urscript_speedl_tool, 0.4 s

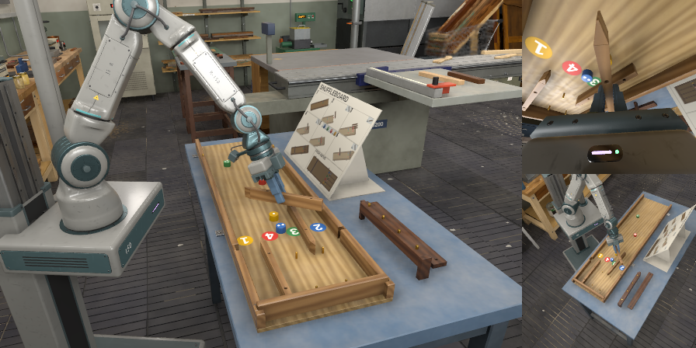R 38 486 907, 38 91 -17, 39 0 92, 13. Base. Camera 1419, -1 42 91, 100 3 0

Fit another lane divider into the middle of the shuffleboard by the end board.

speedl(in_tool([-0.150, -0.227, 0.072, 0.50, 0.01, 1.10]), a=5)
rq_move(254)
set_base([0.000, 0.000, 0.000])
